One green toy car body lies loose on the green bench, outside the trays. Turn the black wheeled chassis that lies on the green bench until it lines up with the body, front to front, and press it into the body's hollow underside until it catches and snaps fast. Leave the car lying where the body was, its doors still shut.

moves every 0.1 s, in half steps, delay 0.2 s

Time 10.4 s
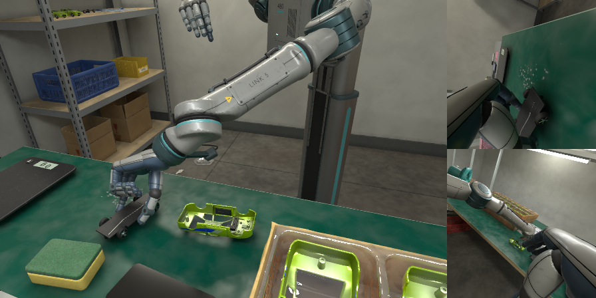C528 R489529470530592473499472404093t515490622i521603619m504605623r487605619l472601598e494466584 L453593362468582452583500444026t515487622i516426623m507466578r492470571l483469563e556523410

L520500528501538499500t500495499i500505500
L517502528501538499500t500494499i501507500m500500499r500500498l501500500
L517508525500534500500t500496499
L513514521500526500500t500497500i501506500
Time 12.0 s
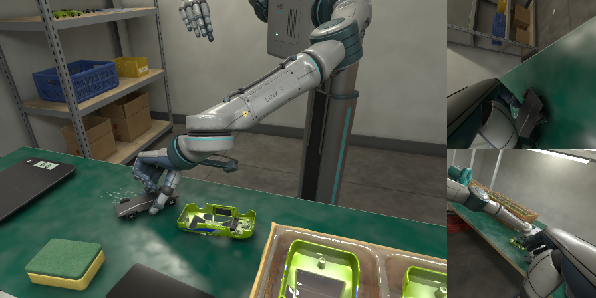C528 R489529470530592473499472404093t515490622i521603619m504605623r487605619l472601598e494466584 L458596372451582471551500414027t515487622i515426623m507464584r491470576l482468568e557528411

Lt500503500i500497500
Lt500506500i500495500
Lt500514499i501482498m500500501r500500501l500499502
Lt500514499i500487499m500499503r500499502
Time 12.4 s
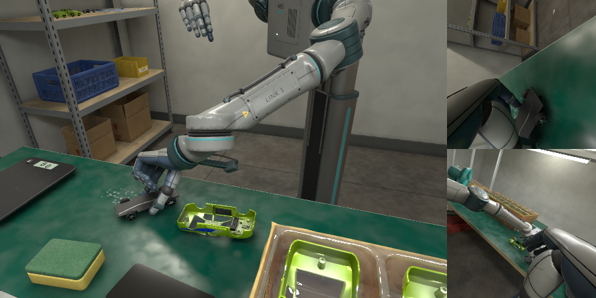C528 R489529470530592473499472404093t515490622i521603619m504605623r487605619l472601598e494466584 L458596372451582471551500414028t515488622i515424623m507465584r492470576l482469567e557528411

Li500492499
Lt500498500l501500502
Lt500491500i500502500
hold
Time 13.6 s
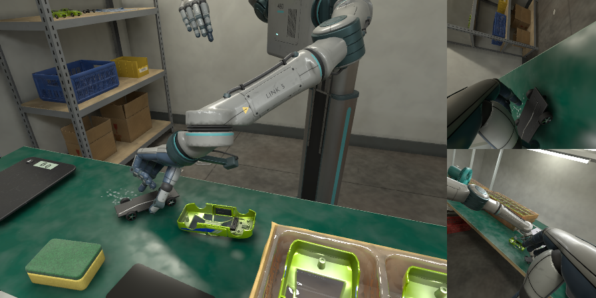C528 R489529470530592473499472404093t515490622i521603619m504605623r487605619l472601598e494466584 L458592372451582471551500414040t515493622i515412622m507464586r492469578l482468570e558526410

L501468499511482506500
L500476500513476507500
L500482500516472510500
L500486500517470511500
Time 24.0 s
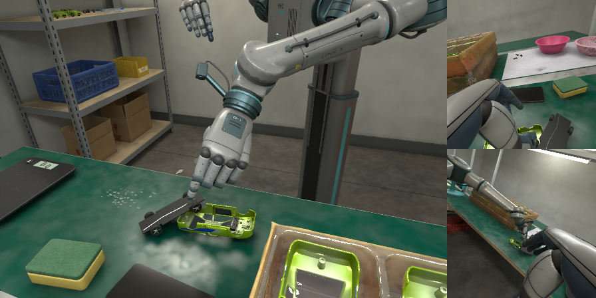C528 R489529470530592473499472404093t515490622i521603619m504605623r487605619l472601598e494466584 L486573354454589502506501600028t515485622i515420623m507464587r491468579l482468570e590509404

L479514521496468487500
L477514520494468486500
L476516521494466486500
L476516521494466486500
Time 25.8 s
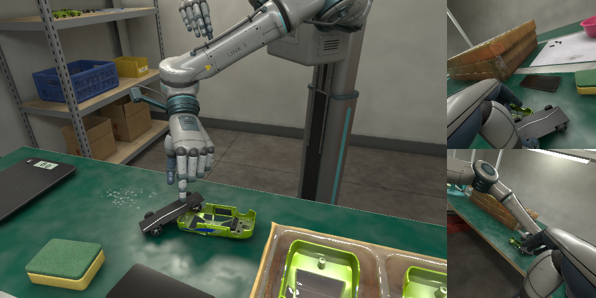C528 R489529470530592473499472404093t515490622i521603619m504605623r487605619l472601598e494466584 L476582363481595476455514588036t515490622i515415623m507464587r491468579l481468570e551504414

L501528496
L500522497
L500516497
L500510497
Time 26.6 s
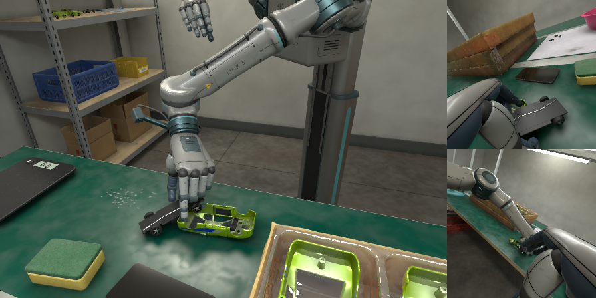C528 R489529470530592473499472404093t515490622i521603619m504605623r487605619l472601598e494466584 L476591361481595476454513588036t515490622i515415623m507464587r491468579l481468570e548510414

Lt500496500i500505500
L501500499499500501500
Li500505500
Lt500498500i500504500
Lt500498500
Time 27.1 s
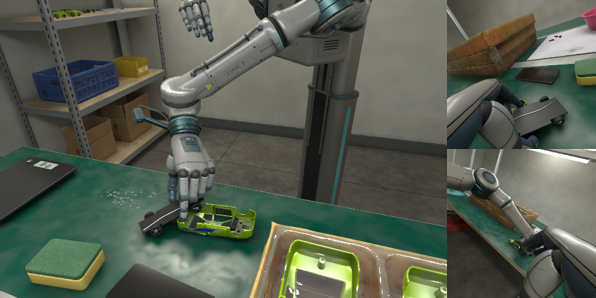C528 R489529470530592473499472404093t515490622i521603619m504605623r487605619l472601598e494466584 L476591361480595475454513588030t515487622i516420623m507464587r491468579l481468570e549510414

Lt500498500
Lt500497500
Lt500497500
Lt500498500i500504500m500500499r500501499l501500500
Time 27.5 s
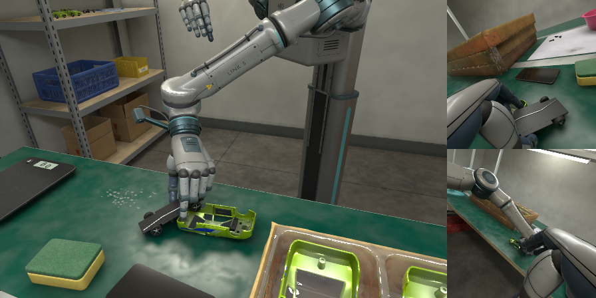C528 R489529470530592473499472404093t515490622i521603619m504605623r487605619l472601598e494466584 L476591361480595475454513588027t515485622i516422623m507464587r491468579l481468570e549510414

Lt500496500i500507500m500501496r501501496l501501497
Lm500502496l502501496
Lt500494499i500507499m500502496r500501496
Lt500492499i500508500m500502496r500501496l501501496
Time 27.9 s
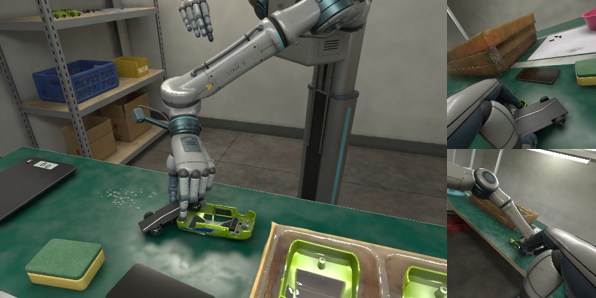C528 R489529470530592473499472404093t515490622i521603619m504605623r487605619l472601598e494466584 L476591361480595475454513588025t515484622i515423623m507464585r491469577l482468569e549510414

Lt500494499i500506499m500502496r500501496
L500498500t501493499i501507500m500501496r500501496l501500497
L500494500t500494499i501506499m500500497r500501496
L500488500t500495499i501505499r500500497
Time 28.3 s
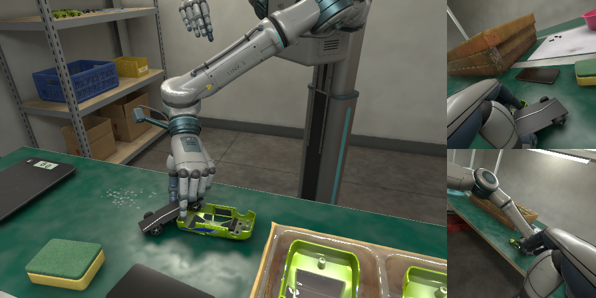C528 R489529470530592473499472404093t515490622i521603619m504605623r487605619l472601598e494466584 L476591361480595475454513588024t515484622i515424623m507467580r492470573l483469564e549510414

L501484499501502501500t500496500i500504500m500499501r500500499l500500502
L503480500501502504500t500494500i500506500m500499502
L504476499501502507500t500493499i500507500m500500501r500500499l500500502
L507474496500506514500m500500499r500500498l501500500
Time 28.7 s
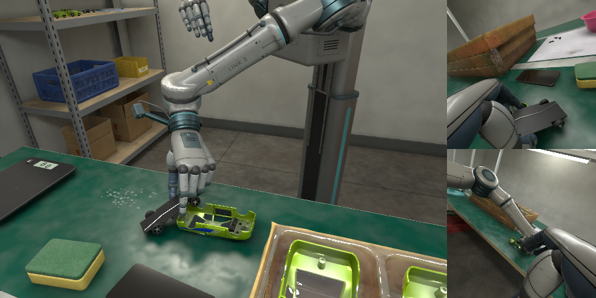C528 R489529470530592473499472404093t515490622i521603619m504605623r487605619l472601598e494466584 L476588361479595476455512588024t515484622i515424623m507466579r492470571l483469563e551508413

L508472497501510521500t501495499i501505499
L511472497503510525500t501496500i501504500m500500501r500500499l501499501
L511472497503510525500t501497500r500500501l500499502
L508480497501508518500t500494499i500505500m500499503l500499503
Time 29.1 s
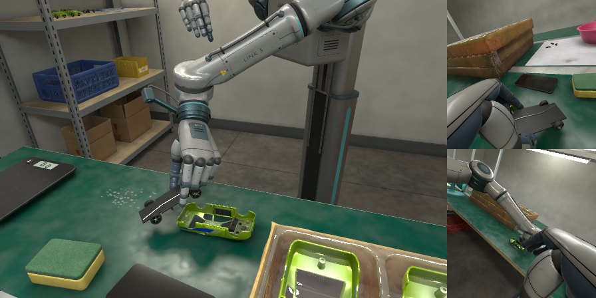C528 R489529470530592473499472404093t515490622i521603619m504605623r487605619l472601598e494466584 L477582361467592478458506591024t515484622i515424623m507466578r492470571l483469563e558505410

L504488499501506513500i500506499m500500501r499500500l500500502
L500494500t500495499i500505499
Lt500497500i500504500
Lt500494499i500505500
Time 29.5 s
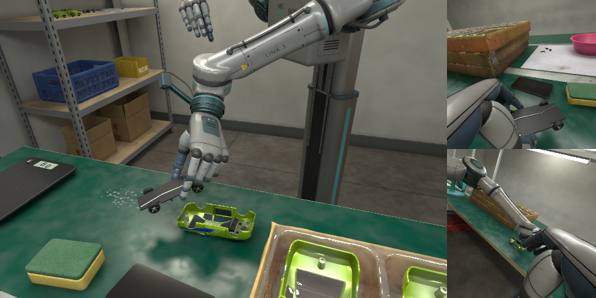C528 R489529470530592473499472404093t515490622i521603619m504605623r487605619l472601598e494466584 L478578360454587481463500593024t515484622i515424623m507466580r492470573l482469565e569505407

Lt501493499i501507500m500500499r500500498l501500500
L501500499t501494499m500500498r500500497l501500499
L507498496499506501500t501496500i501505500m500500499
L516496490500512503500t500496500i500504500r500500499l501499501
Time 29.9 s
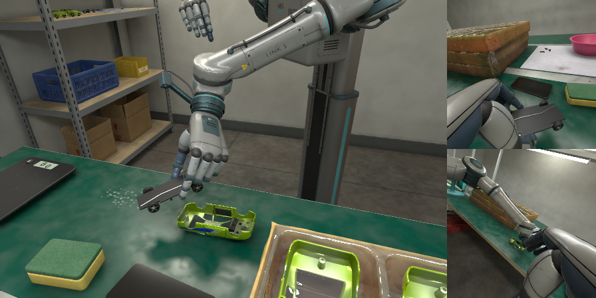C528 R489529470530592473499472404093t515490622i521603619m504605623r487605619l472601598e494466584 L478578360454587482463500593024t515484622i515424623m507466580r491470572l482469564e570505406

L526492483500522503500t500497500i500503500m500499502r500500501e558518487
L533488479499530504500m500499503l500499503
L538486476500534506500r500500502l500500503
L540488475500536506500t500498500i500503500m499499503l500500503
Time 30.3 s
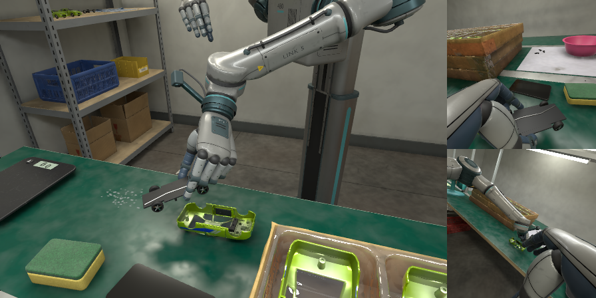C528 R489529470530592473499472404093t515490622i521603619m504605623r487605619l472601598e494466584 L482577358450586487474500597025t515485622i515424623m507466580r492470572l483469564e577506405

L538492473500538506500r500499502
L537496475500538506500m500499502l500499502
L537496475500536506500l500499502
L535496476499532504500m500500502
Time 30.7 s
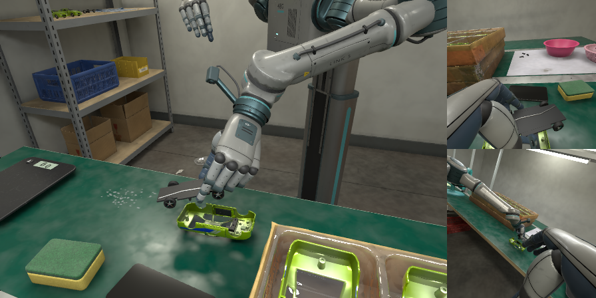C528 R489529470530592473499472404093t515490622i521603619m504605623r487605619l472601598e494466584 L490575353445584502502499600026t515485622i515424623m506465583r492470575l482469567e595512404

L527498482500524503500
L517498489500516503500
L507498493l501500501
Lr500500501
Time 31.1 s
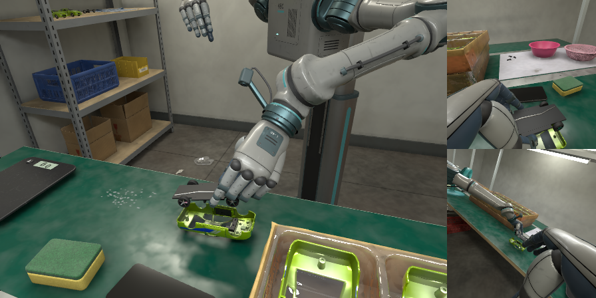C528 R489529470530592473499472404093t515490622i521603619m504605623r487605619l472601598e494466584 L497574349445582514524500597026t515485623i515424623m506465585r492469576l482468568e604517406

hold
Ll500500501
L501502501500502500500
L503508503501502504500m500499500
L503518506504502510500
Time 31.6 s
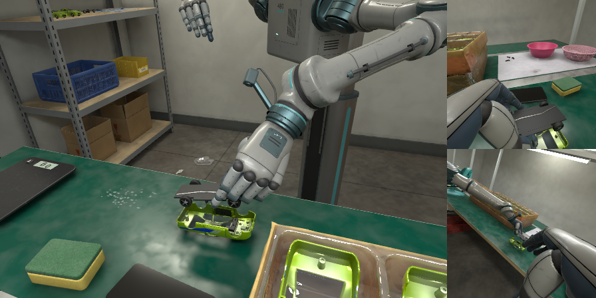C528 R489529470530592473499472404093t515490622i521603619m504605623r487605619l472601598e494466584 L497574349444582514525500597026t515485623i515424623m506465585r492469577l482468569e605517406

L504528510504504516500
L504536513506506517500
L503536508504504513500
L501532504501502507500
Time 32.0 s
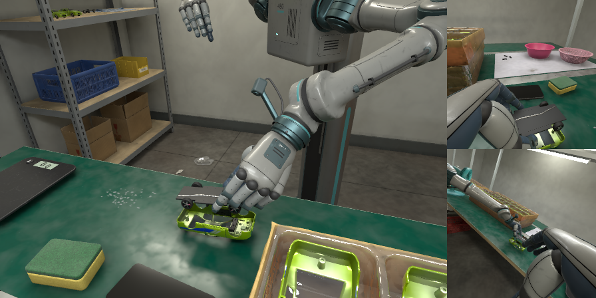C528 R489529470530592473499472404093t515490622i521603619m504605623r487605619l472601598e494466584 L498578350438576518528500596026t515485623i515424623m506464585r492469577l482468569e607518407

L500522503
L500514500
hold
hold
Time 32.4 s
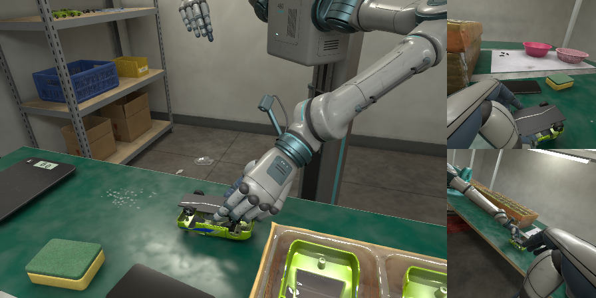C528 R489529470530592473499472404093t515490622i521603619m504605623r487605619l472601598e494466584 L498584351435573520530500596026t515485623i515424623m506464585r492469577l482468569e606519407

hold
L500502500
L499506501
L499510501
L500512500
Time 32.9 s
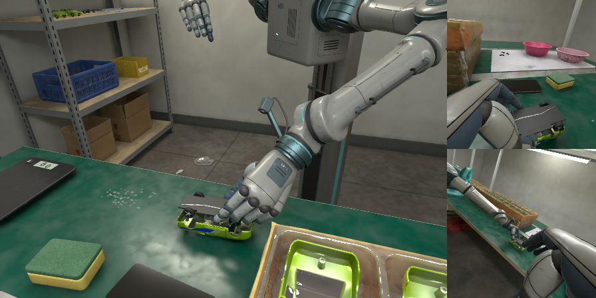C528 R489529470530592473499472404093t515490622i521603619m504605623r487605619l472601598e494466584 L497585351435573520529500596026t515485623i515424623m506464585r492469577l482468569e605519406

L501510499
L501508499
L500504500
hold
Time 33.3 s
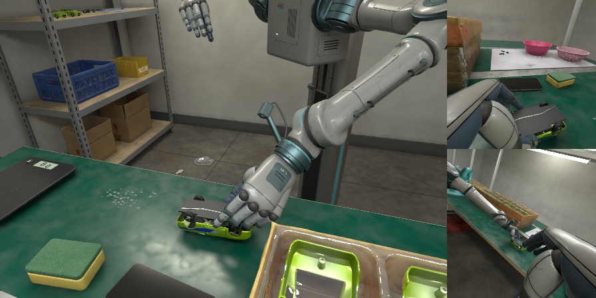C528 R489529470530592473499472404093t515490622i521603619m504605623r487605619l472601598e494466584 L498587351435573520529500596026t515485623i515424623m506464585r492469577l482468569e604518406

hold
Lt500499500i500501500
Lt499500500i501500500
Lt500502500i500498500
Lt500504500i500496500
Lt501508500i500488499
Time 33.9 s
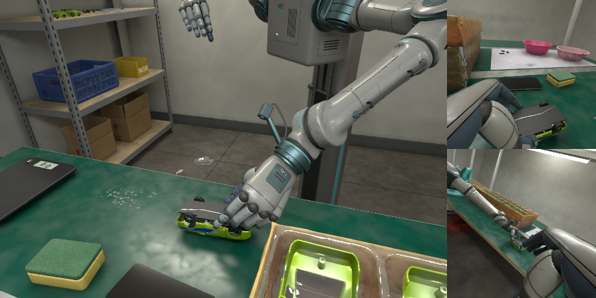C528 R489529470530592473499472404093t515490622i521603619m504605623r487605619l472601598e494466584 L497588351435573520529500596027t514486623i515423623m506464585r492469577l482468569e604518406

Lt501505499i500492499m500500501r500500501l500500501
Lt501499500i500496500l500499501
Li500502500l500499502
Lm500500501
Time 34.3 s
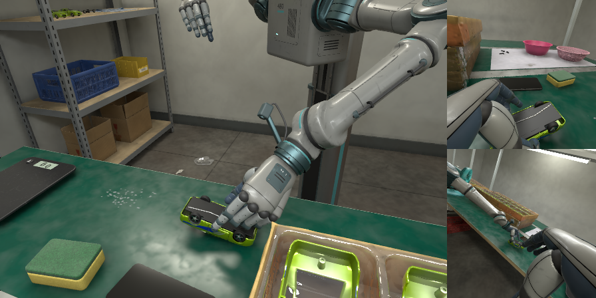C528 R489529470530592473499472404093t515490622i521603619m504605623r487605619l472601598e494466584 L497588351435573520529500596038t515492622i515414623m506464585r492469577l482468569e604518406

hold
L500498500t500499499
L500494500
L500492500
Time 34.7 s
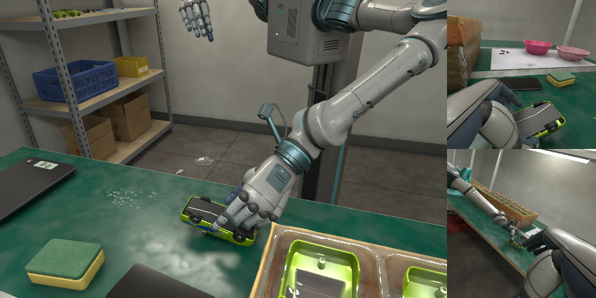C528 R489529470530592473499472404093t515490622i521603619m504605623r487605619l472601598e494466584 L498587351435573520529500596033t516488623i516416623m506464587r492469578l482468571e604518406

L500492500
L500494500
hold
hold
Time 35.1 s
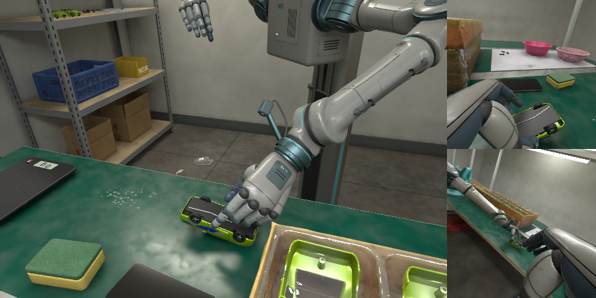C528 R489529470530592473499472404093t515490622i521603619m504605623r487605619l472601598e494466584 L497586351435573520529500596032t515488622i516417623m506464587r492469578l482468571e605518406

hold
L494496503499500493500t500490500i500514500
L489494506496500487500
L487492507496498487500i500513500
L487492507496498487500t500495500
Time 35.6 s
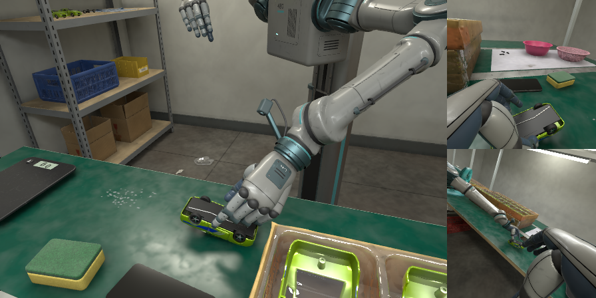C528 R489529470530592473499472404093t515490622i521603619m504605623r487605619l472601598e494466584 L497585352437576519529500596025t515484622i515423623m506464587r492469578l482468571e604518406

L486494506496498484500i500504500
L486498506496498484500t500497501
L489500506496498487500t500498500
L489498506496498487500t500496500
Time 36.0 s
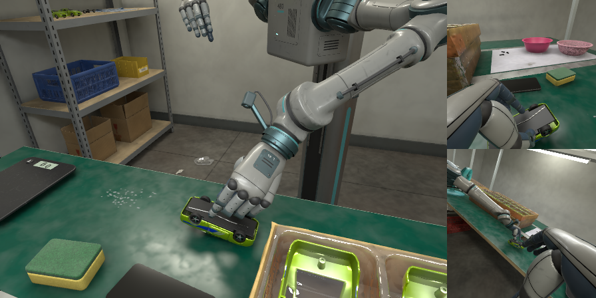C528 R489529470530592473499472404093t515490622i521603619m504605623r487605619l472601598e494466584 L495584353445582516528500596014t515477622i516432623m506464587r492469578l482468571e601516405

L492498503t500497499i500503499
Lt500489497i501512498m500501498r500500497l501500498
L501506499t500497499i500503499m500499500r500500499l501500500
L500508500t501488496i502512497m500501498r500501497l501500498
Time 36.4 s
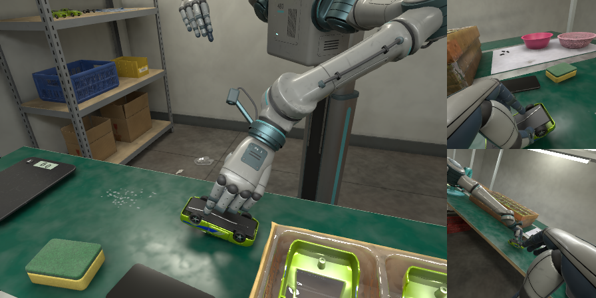C528 R489529470530592473499472404093t515490622i521603619m504605623r487605619l472601598e494466584 L492584354451586514527500596010t516474622i516434623m506464587r492469578l482468571e597514405

L500508500t499503502i499493501m500499501r500500501l500500501
L500508500m500500501
L500510500
L501512501t500501501i500495501
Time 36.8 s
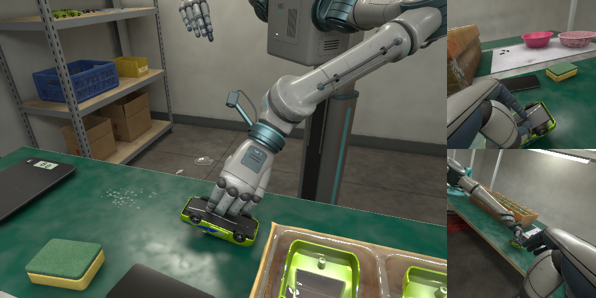C528 R489529470530592473499472404093t515490622i521603619m504605623r487605619l472601598e494466584 L492585354452586514527500596000t516465619i517444621m506464585r492469577l482468569e597514405

L501512501t500501500i500499500
L500516500t500502500
L500518500t499503500
L500522500i499500500
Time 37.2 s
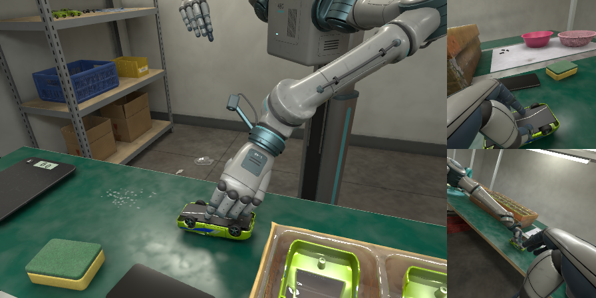C528 R489528470530592473499472404093t515490622i521603619m504605623r487605619l472601598e494466584 L493587354451586513527500596005t516469622i516434623m506464587r492469578l482468570e596514404

Lt498503501
hold
Lt497503502
L501520499t497504502
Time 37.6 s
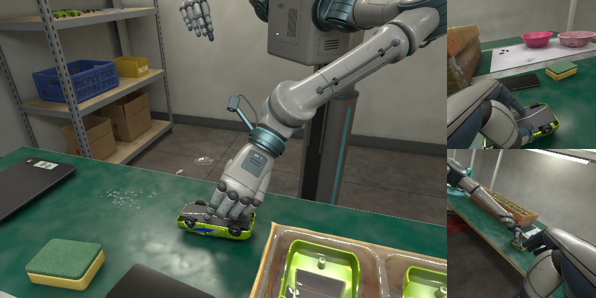C528 R489528470530592473499472404093t515490622i521603619m504605623r487605619l472601598e494466584 L492587354451586513527501596006t517469621i515434623m506464587r492469578l482468570e596514404

L501512499t496504502
L501504499
L501494499t495505502
L500488500
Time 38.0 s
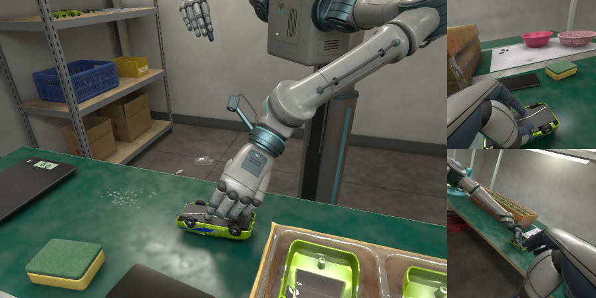C528 R489529470530592473499472404093t515490622i521603619m504605623r487605619l472601598e494466584 L492587354451586514527500596005t517469622i515434623m506464587r492469578l482468570e596514404

L501490501t497503501
L500494500t501499499
Lt502498499
Lt503497499
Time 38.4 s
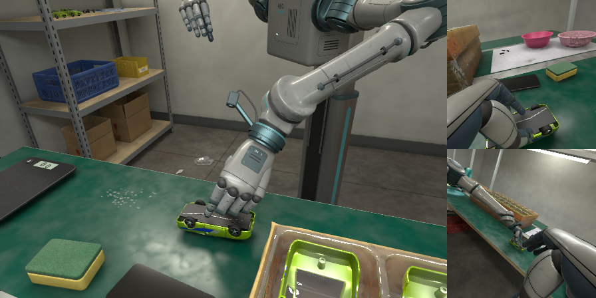C528 R489528470530592473499472404093t515490622i521603619m504605623r487605619l472601598e494466584 L493585354452586514527500596010t512474623i515434623m506464587r492469578l482468570e597514405

L500500500t502505499i500494500
L503498500t501517499i500482500
L504496499t500523500i500477500
L506492497
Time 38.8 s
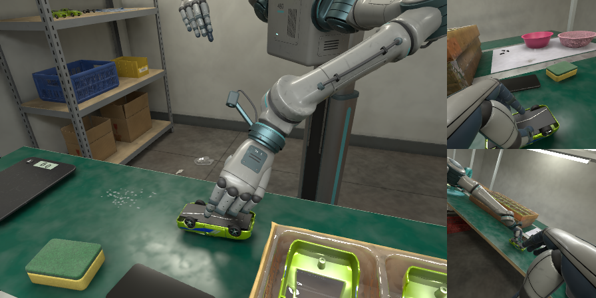C528 R489529470530592473499472404093t515490622i521603619m504605623r487605619l472601598e494466584 L493585354452586514527500596011t515474622i515431623m506464587r492469578l482468570e597514405

L508490497
L511492497
L511494497
L514498497
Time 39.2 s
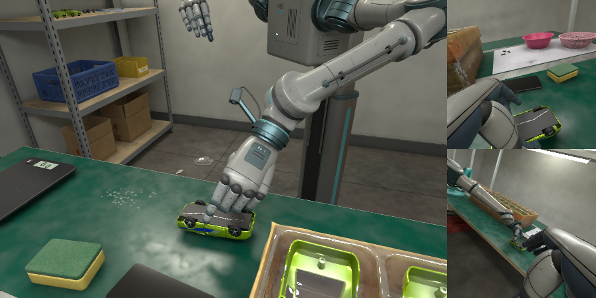C528 R489529470530592473499472404093t515490622i521603619m504605623r487605619l472601598e494466584 L495583353452586513527500596042t515495622i515411622m506464587r492469578l482468570e600515405

L516500496
L517500494501500501500
L517500494
L517500494500500503500
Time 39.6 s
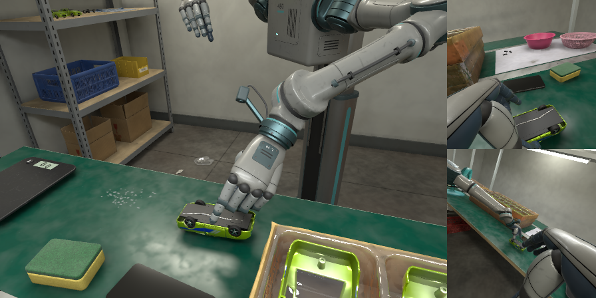C528 R489529470530592473499472404093t515490622i521603619m504605623r487605619l472601598e494466584 L497583353451586514527500596043t515495622i515410622m506464587r492469578l482468570e602516406

L517500494
L517500494
L516502496501500501500
L514502497
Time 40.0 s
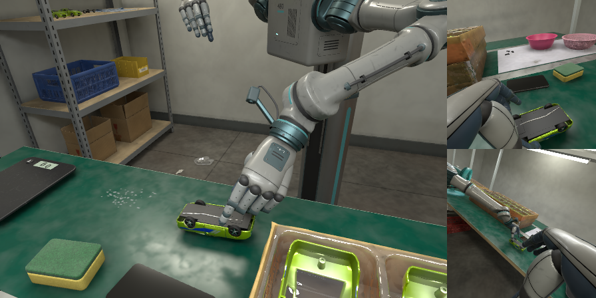C528 R489529470530592473499472404093t515490622i521603619m504605623r487605619l472601598e494466584 L501583351450586514527500596043t515495622i515410622m506464587r492469578l482468570e606518407

L513502496
L508506497
L504508499499500501500
L501512499
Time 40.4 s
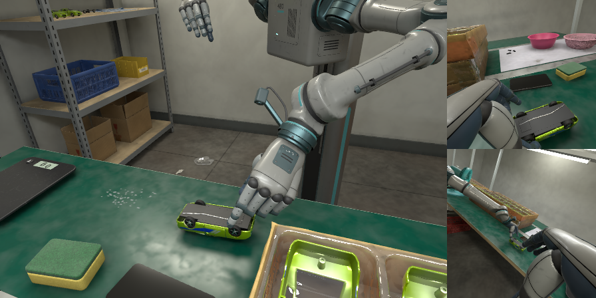C528 R489529470530592473499472404093t515490622i521603619m504605623r487605619l472601598e494466584 L504583351449585514527500596043t515495622i515410622m506464587r492469578l482468570e609520408

L500514500
L500514500
L500514500
L500512500
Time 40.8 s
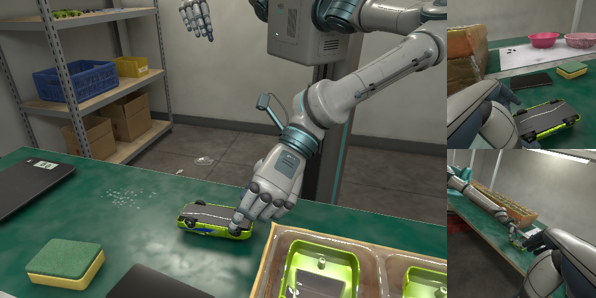C528 R489529470530592473499472404093t515490622i521603619m504605623r487605619l472601598e494466584 L504586350449585514527500596043t515495622i515410622m506464587r492469578l482468570e608520407

L500508500
L500504500
hold
hold
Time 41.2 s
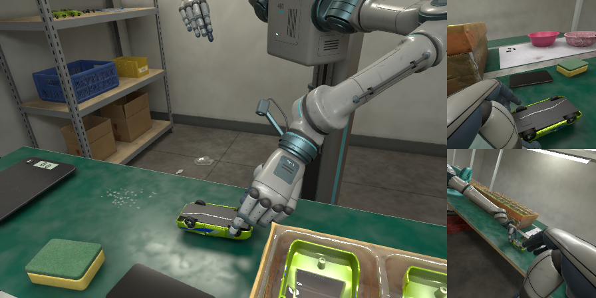C528 R489529470530592473499472404093t515490622i521603619m504605623r487605619l472601598e494466584 L504588350449585514527500596043t515495622i515410622m506464587r492469578l482468570e608519407

Lt500494500i500505501
hold
hold
Li500506500
Lt500500499
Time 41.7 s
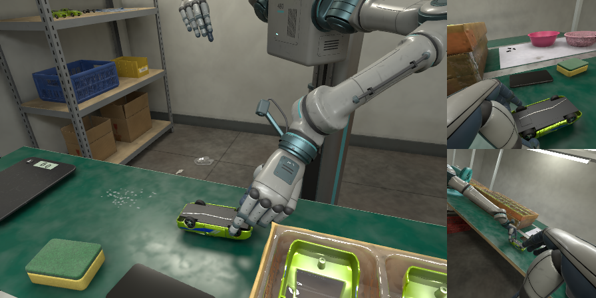C528 R489529470530592473499472404093t515490622i521603619m504605623r487605619l472601598e494466584 L504588350449585514527500596036t515490622i515414623m506464587r492469578l482468570e608519407

hold
Lt500499500
Lt500498500
Lt500497500
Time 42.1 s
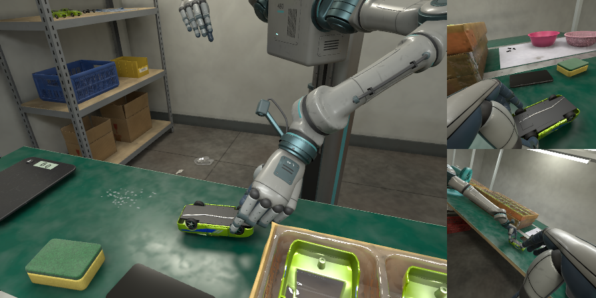C528 R489529470530592473499472404093t515490622i521603619m504605623r487605619l472601598e494466584 L504588350449585514527500596033t515489621i515419623m506464587r492469578l482468570e608519407

Lt500499500i500503500
Lt500495500i500508500m500501498r500500498l501500499
Li500509500m500502496r500501496l501501496
Lt500494499m500502496
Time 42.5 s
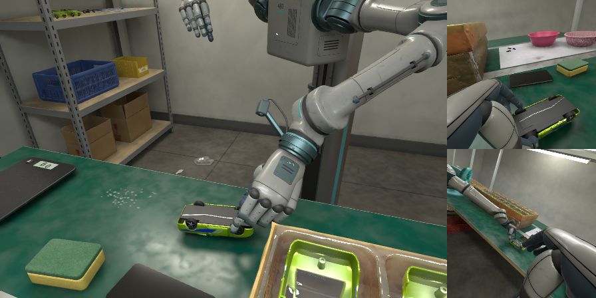C528 R489529470530592473499472404093t515490622i521603619m504605623r487605619l472601598e494466584 L504588350449585514527500596031t515488622i515420623m506464587r492469578l482468570e608519407

Lt501494499m500502496r500501496l501501496
Lt501495499i501505500m500501496r500501496l501500497
Lt500497500r500501496
hold
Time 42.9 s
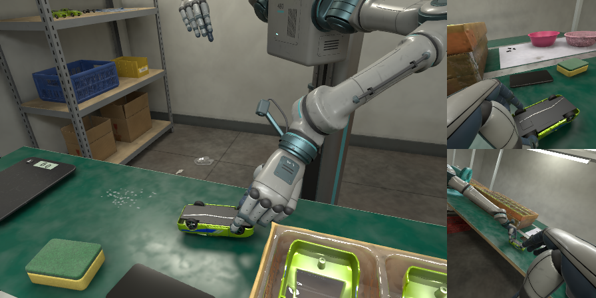C528 R489529470530592473499472404093t515490622i521603619m504605623r487605619l472601598e494466584 L504588350449585514527500596028t515487622i515421623m506466581r492470573l483469565e608519407

Li500506500l500500501
hold
Li500505500r499500500
Lt500497499m500499501
Ll501500502
